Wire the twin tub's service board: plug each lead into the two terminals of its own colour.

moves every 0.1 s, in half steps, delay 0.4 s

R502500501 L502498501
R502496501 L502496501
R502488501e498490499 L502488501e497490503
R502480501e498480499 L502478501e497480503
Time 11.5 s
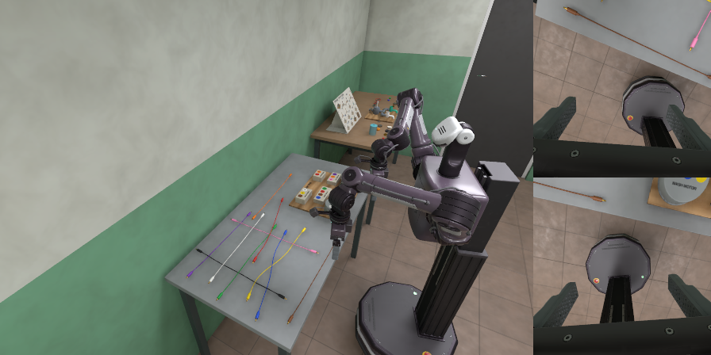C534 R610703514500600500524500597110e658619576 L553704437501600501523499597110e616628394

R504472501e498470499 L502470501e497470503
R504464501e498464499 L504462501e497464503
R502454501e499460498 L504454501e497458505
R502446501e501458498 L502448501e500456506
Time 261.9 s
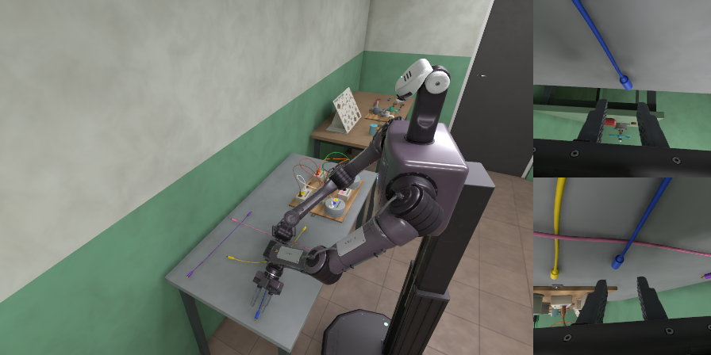C534 R510765525504562579400500505036e574681515 L477765414454562436581500442036e534676393

R503518501 L502518499
R503512501501500502478 L502512499500500500478
hold
hold
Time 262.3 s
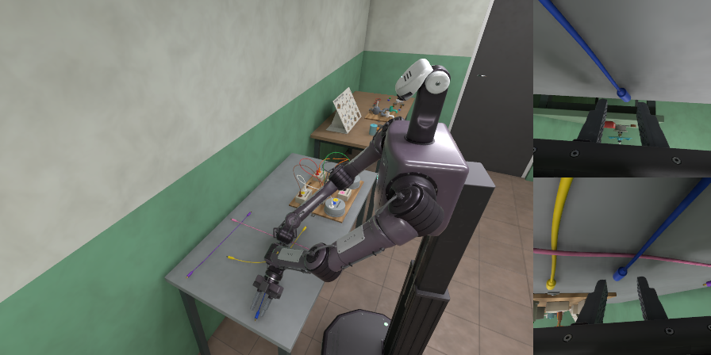C534 R510770526503561579400500503036e573681512 L477770413454561436581500442036e535676396

hold
hold
R500500500
L502498499
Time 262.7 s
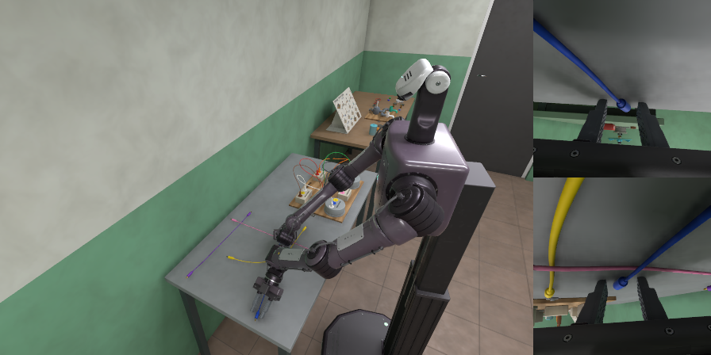C534 R510772526502561579400499503035e572681511 L477772413454561436581500442036e535676398

hold
hold
hold
hold
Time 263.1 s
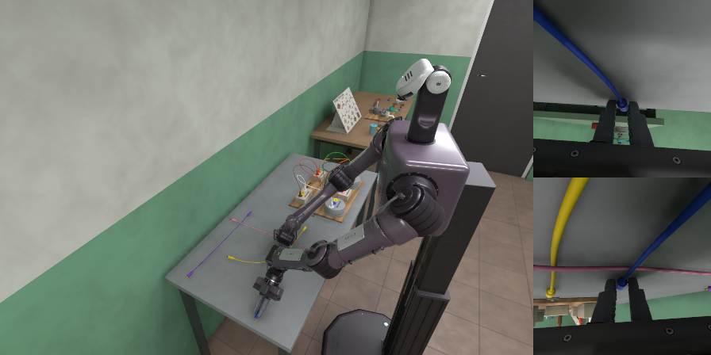C534 R510772526502561579400500503014e572681511 L477772413454562436581500442014e535676398

hold
hold
hold
hold
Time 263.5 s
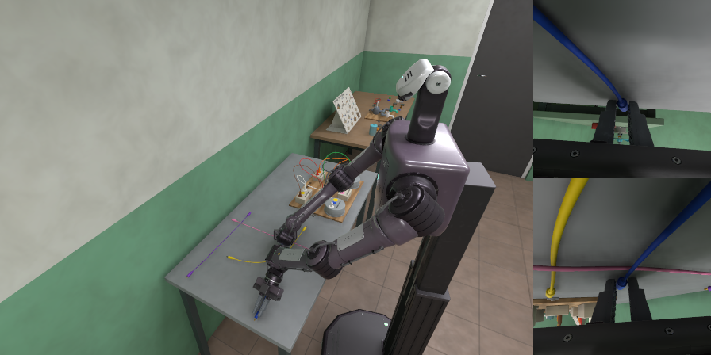C534 R510772526502561579400500503014e572681511 L477772413454562436581500442014e535676398

hold
hold
hold
hold
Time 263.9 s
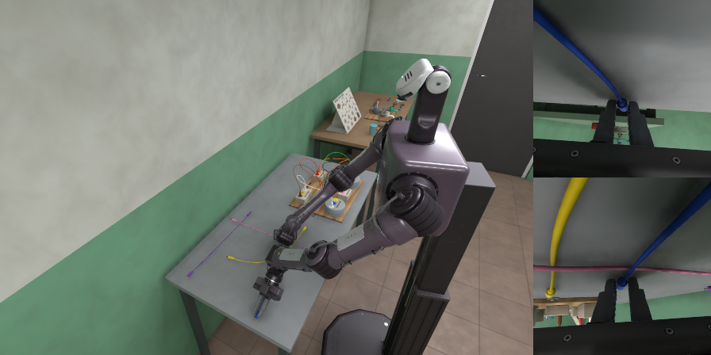C534 R510772526502561579400500503014e572681511 L477772413454562436581500442014e535676398

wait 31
R503500501498500501493 L502498499500500500493
R503500501498500501493 L502498499500500500493
R503500501500498500493 L502498499500500500493
R503500501500498500494 L502498499500500500489
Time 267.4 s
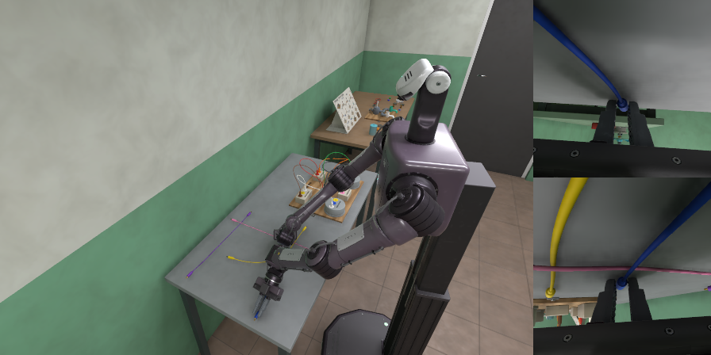C534 R510772526502561579400500503014e572681511 L477772413454562436581500442014e535676398

R501500502498500501495
R501494502499500503495 L502492499
R503490501499500503495 L502488499501500502500
R504484499497504503500 L504484499505496503500
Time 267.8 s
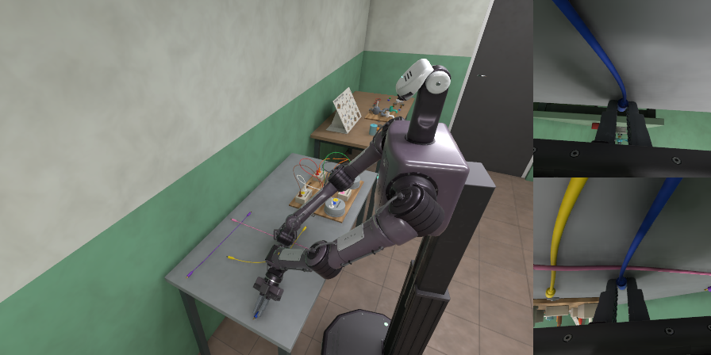C534 R510772526502561579400500503011e572681511 L477772413454562436581500442011e535676398

R504480499494508508500 L506480498509492503500
R504482499490512514500 L503482497516488505500
R506486498487516519500 L504484499521484508500
R503480497483522526500 L505480503529478512500
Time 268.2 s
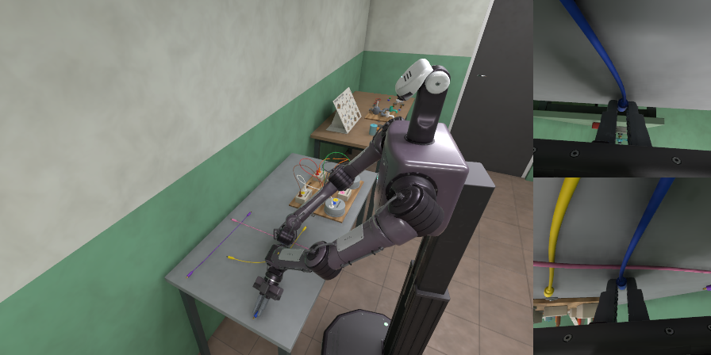C534 R510771527502562578400499503010e574681514 L477771414454562436581501442011e535676396

R501472496477526533500 L504474507536472514500
R498464492472530538500 L505466509545468515500
R497456490469534541500 L506458513549464516500e517506440
R494446487468538544500 L505448515552462517500e522508445
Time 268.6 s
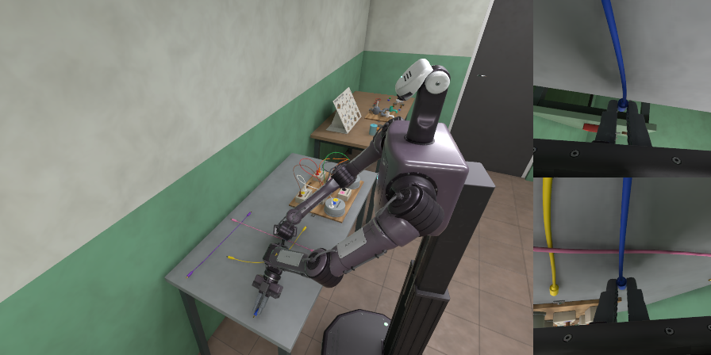C534 R511767526502569572402487515010e580682521 L477767414457568441587512452011e534677386

R491440486468538546500 L504440520552462519500
R491438486468538546500 L502438520552460519500
R491436486466538546500 L503436522552460519500
R491436484466538544500 L503436524552462519500
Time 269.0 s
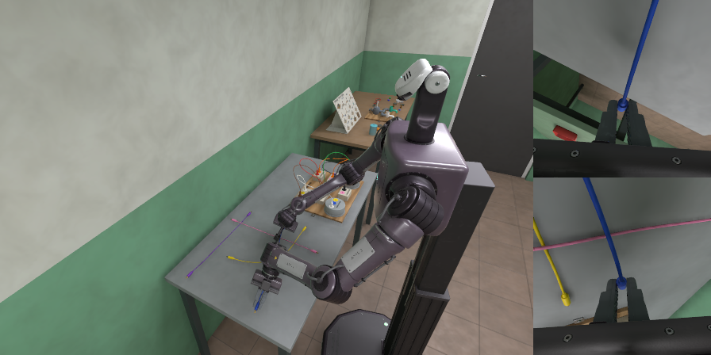C534 R510760525496581558413469538010e590685527 L478761416462580454592532479011e537678376

R489436485468538544500 L503436524552462519500
R489436485468538546500 L502438525552462519500
R488436483468538546500 L502438525553460521500
R488436483468536546500 L502436527552460519500
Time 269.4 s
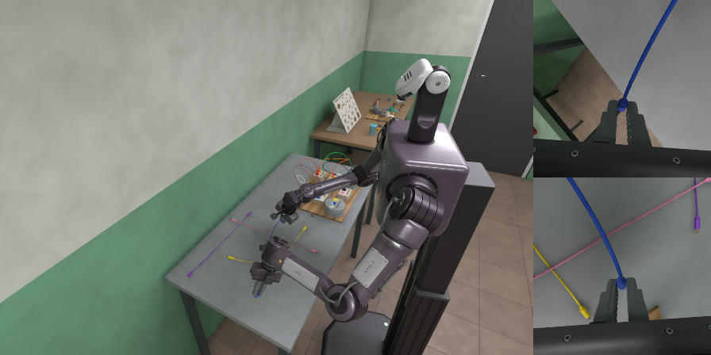C534 R507745521478590537448457574010e608690526 L478745421459589480585545528011e549682362

R486434483468536546500 L502436527552462519500
R489438485471534541500 L502440525550466518500
R489444487475530535500 L503444522543470516500
R490452488478524530500 L502450520536474514500
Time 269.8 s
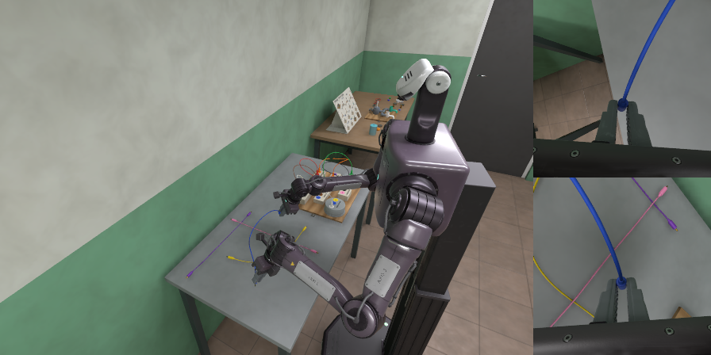C534 R504731518456586524486467593010e619692521 L478731427449586501563536568011e556682354

R493462492483518524500 L502458518531478511500
R496472493487514519500 L500468513524484509500
R498480494492510513500 L501478508517488507500
R499488498496506508500 L502486506509492503500
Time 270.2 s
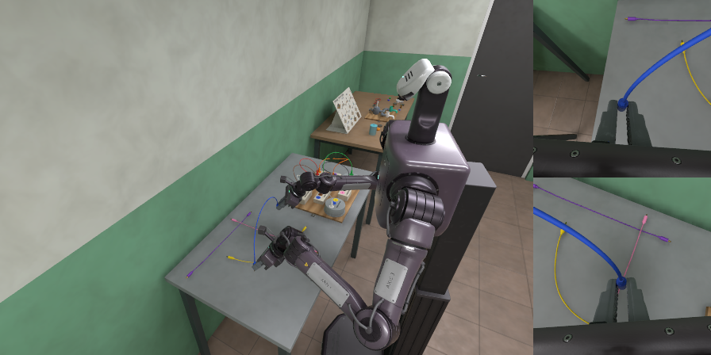C534 R502719515439577520514485598010e623693519 L478720431438577515542517589011e559679347

L503494503
R502498499 L503496501501500502500
hold
hold
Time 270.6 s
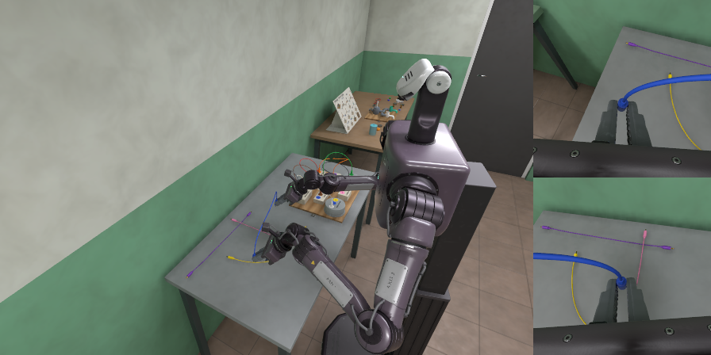C534 R500713513430569520527499596011e626693519 L478713434431569520528501596011e558676343

hold
B500499500
B498495498
B495488495
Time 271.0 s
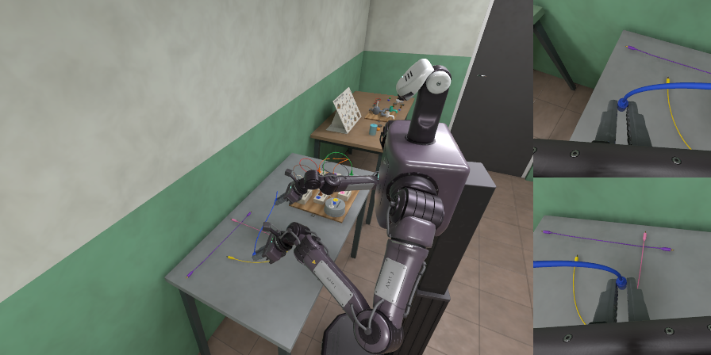C534 R500712513430568520527500596011e626692519 L478712435430568520527500596011e558675343

B491479491
B487470487
B483462484
B480455482
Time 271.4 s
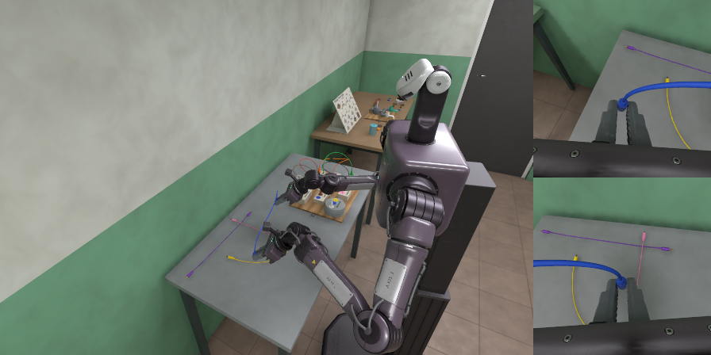C534 R502712515430568521528499596011e628692521 L479712437430569520528499596011e559675345

B478450480
B476446477
B474442475
B473439475
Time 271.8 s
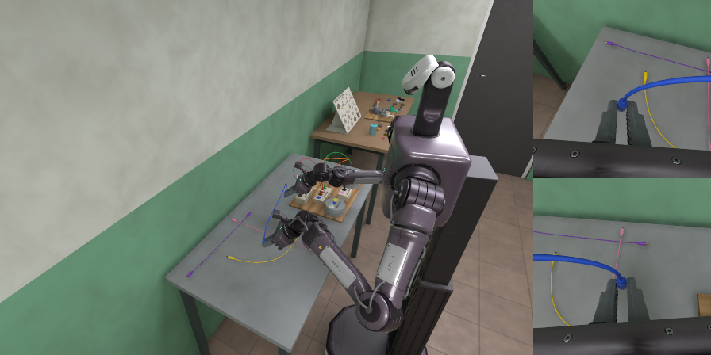C534 R517712535431568524533500595011e643692534 L491712457431568524532500595011e565675362

B472438475
B472439474
B473441474
B475443476
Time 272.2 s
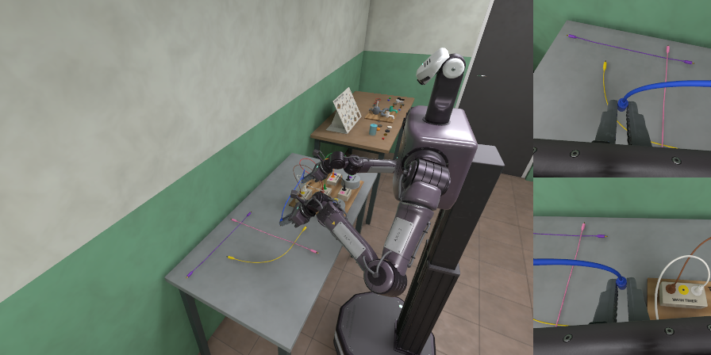C534 R543712563433568529539499592011e668692553 L511712487433568529539500592011e578675387

B477446478
B479452480
B481458482
B484465485
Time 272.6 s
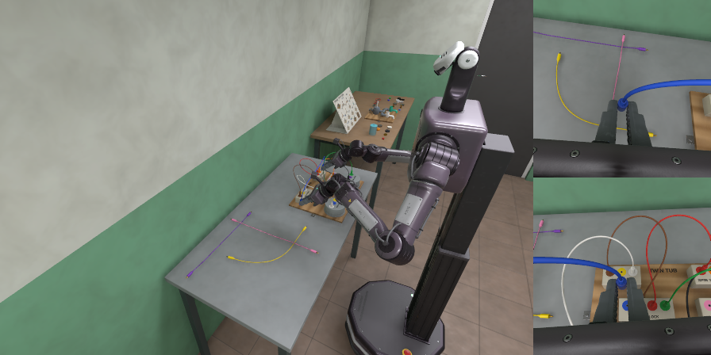C534 R569712588435568533546500589011e689692566 L532712515435568533545500589011e590675406

B488473488
B492481492
B496489496
hold
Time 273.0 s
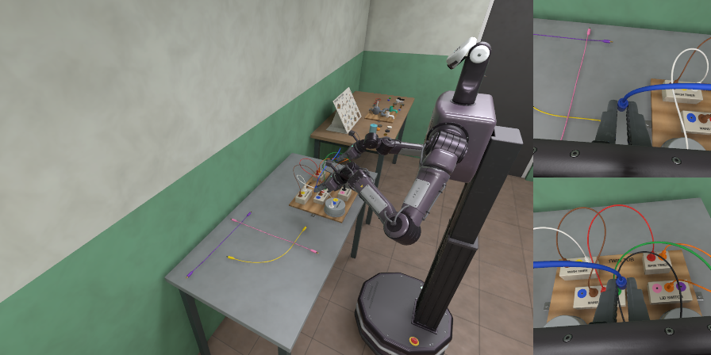C534 R592712608437568537551500586011e713693580 L551712537437568537550500586011e603675426

hold
hold
hold
hold
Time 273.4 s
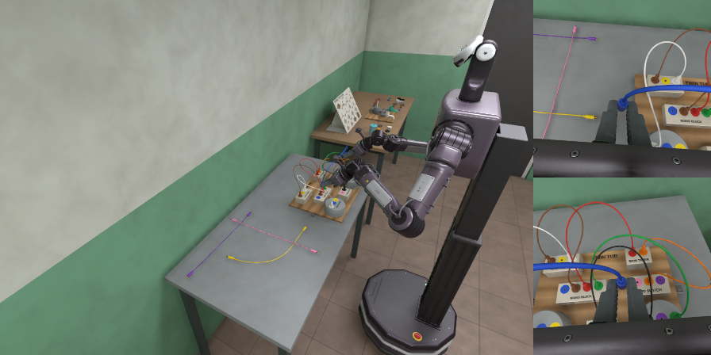C534 R601712614438568539553500585011e722693585 L558712545438568538552500585011e609676434

hold
hold
hold
hold
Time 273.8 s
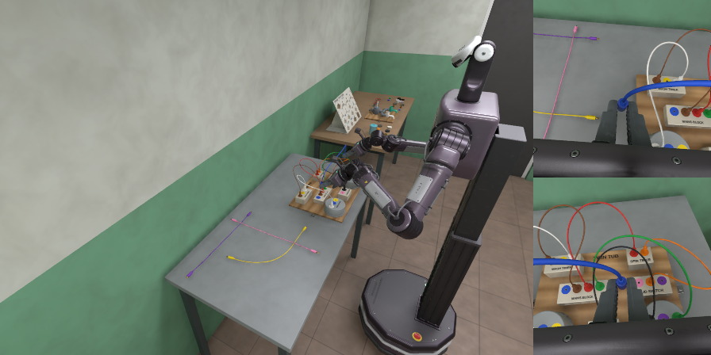C534 R600712613438568539553499585011e722692585 L557712544438568538552500585011e609675434

hold
R494494509498500497500 L511498524
R485488522494500492500 L521498553499500498500
R474482536492500488500 L529500588497500495500
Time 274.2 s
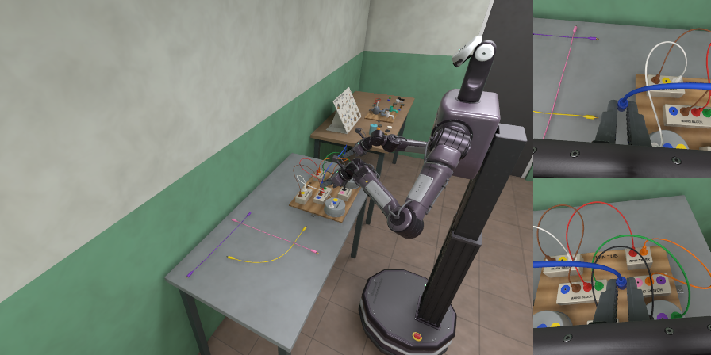C534 R600712614438568539553500585011e723692585 L558712544438568538552500585011e609675434

R468480543491498487500 L535502616496500493500
R472482538491498487500 L540506627496500493500
R482486527493500490500 L539514621494500492500
R493490512 L522540591494500492500
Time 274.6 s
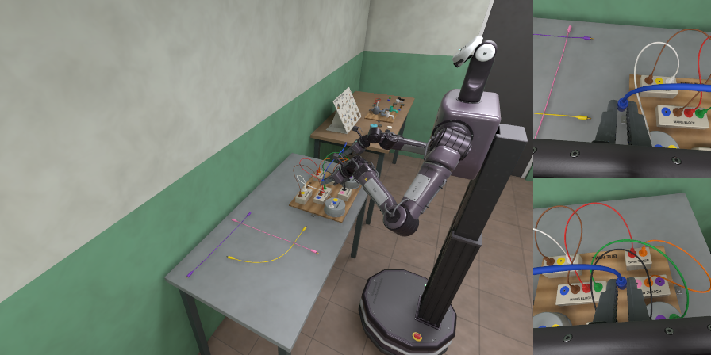C534 R598710617441572537553500585011e718694583 L560712552438569538552500585011e608677439

L502566558497500492500
R504496495500500500500 L485588532497500492500
L475602517497500492500e510502537
R499498498 L478608507
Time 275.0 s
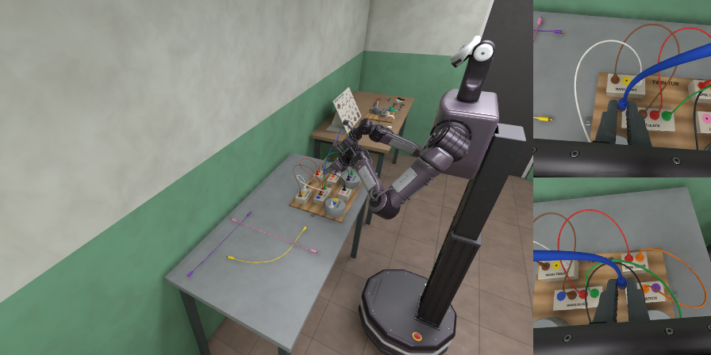C534 R592707625447579532552500585011e701696578 L567717581443575534552501586011e604683471

L488608500501502497500
L498594497
L501574494
L501544494
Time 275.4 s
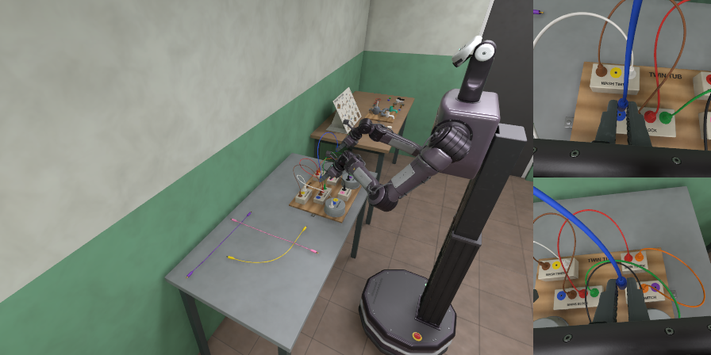C534 R592707624447579532552500585011e701695578 L564738587447578532552500586011e607683480

L501520494
L499506496
hold
hold
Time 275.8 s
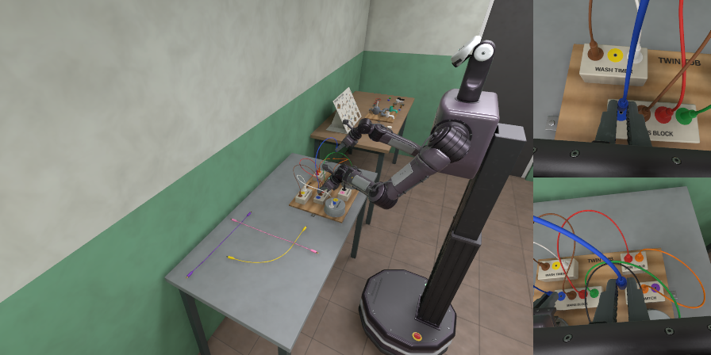C534 R592707624447579532552500585011e701696577 L563754587447579532552500585011e609684483

hold
hold
hold
hold
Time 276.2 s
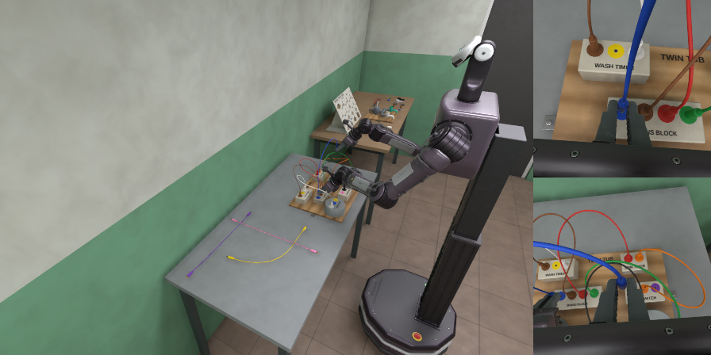C534 R592707624447579532552500585011e701696577 L563755587447579532552500585011e609684484

L499498496
hold
hold
hold
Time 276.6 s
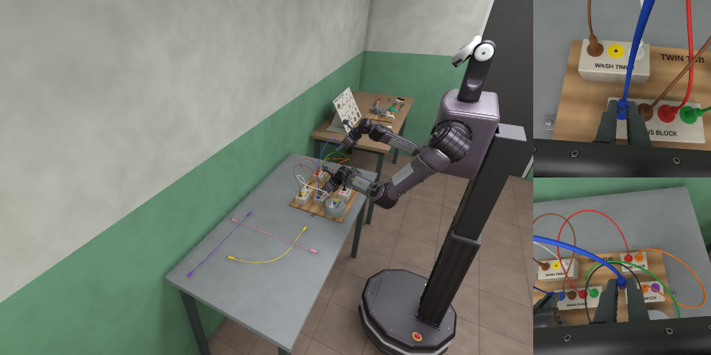C534 R592707624447579532552500585011e701696577 L563755587447579532552500585011e609684484

L504502499
L506504501500498500500
L504508502
L504510502
L503512501
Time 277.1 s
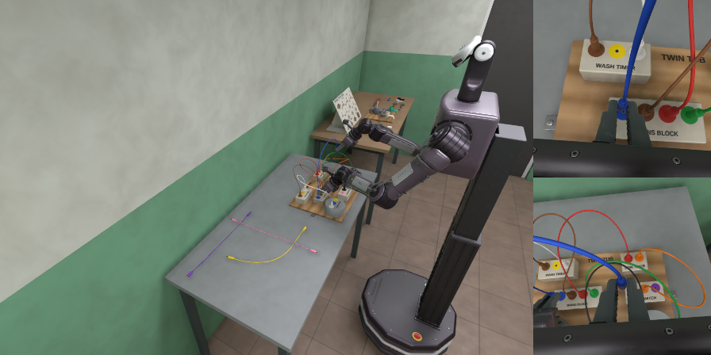C534 R592707624447579532552500585011e701696577 L563756586447579532552500585011e609684484

L502512499
L502508499
L503506498
hold
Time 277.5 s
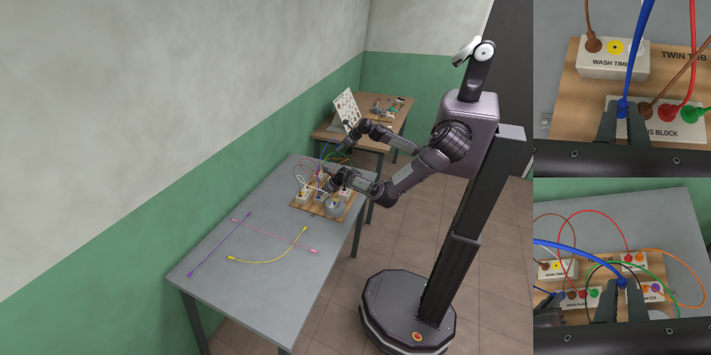C534 R592707624447579532552500585011e701696577 L563758587447579532551500586011e610684486

hold
hold
hold
L503508498
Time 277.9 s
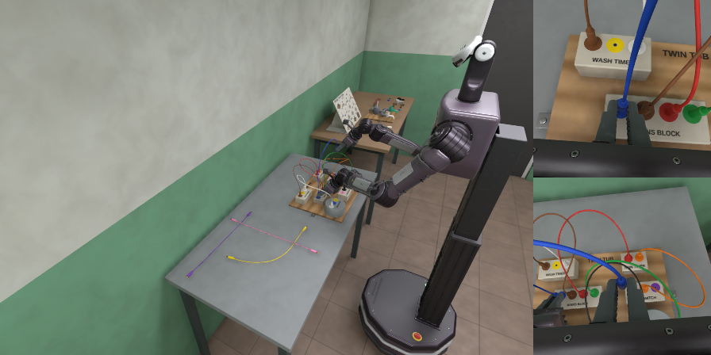C534 R592707624447579532552500585011e701695578 L563759587447578532551500586011e610684486

L503514498
L503520498496500498500
L505524497
L505528497498502497500
L504530495497502495500
hold
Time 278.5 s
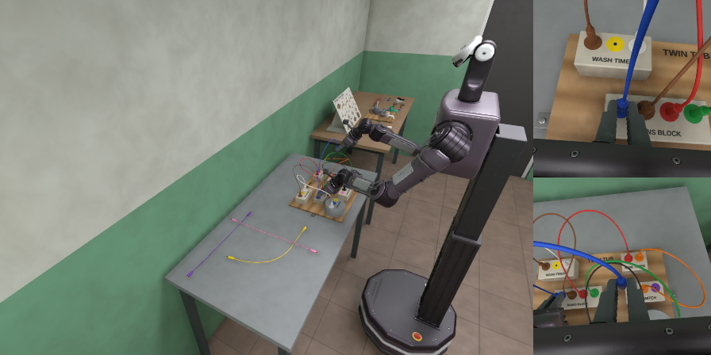C534 R592707624447579532552500585011e701695577 L563760587447578532551500586011e611684486

hold
L505516497
L503510498498502497500
L503502498
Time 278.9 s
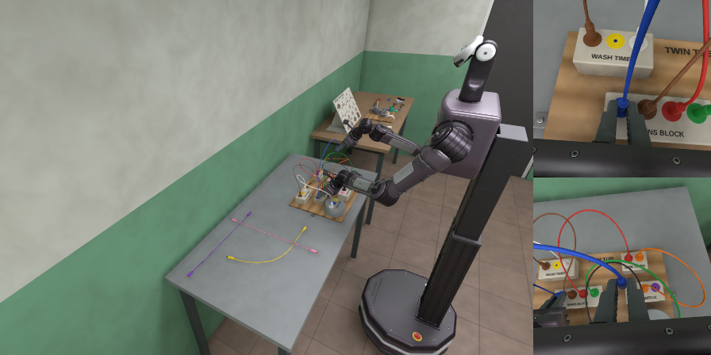C534 R592707624447579532552500585011e701695578 L563762587446578531551501586011e611684488

L502496499501502497500
hold
hold
L503496501501500502500
hold
